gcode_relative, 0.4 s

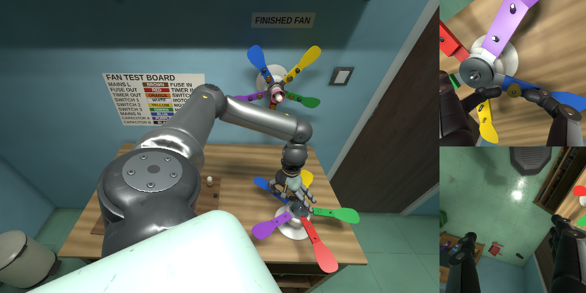R 522 -270 453, 0 0 -100, 0 100 0, 126, tips 0 -75 145, 23 74 147, 0 74 147, -23 74 147. L 511 351 119, 5 -6 -100, -54 84 -8, 35, tips 0 27 129, 23 -103 129, 0 -25 130, -23 -103 129. Base. Head 64 42. Camera 92 76 784, 32 66 -67, 90 -44 0

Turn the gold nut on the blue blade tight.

T2 G91 G1 X1.8 Y2.1 Z0.4 A-0.1 B0.3 C48.7 S34.9
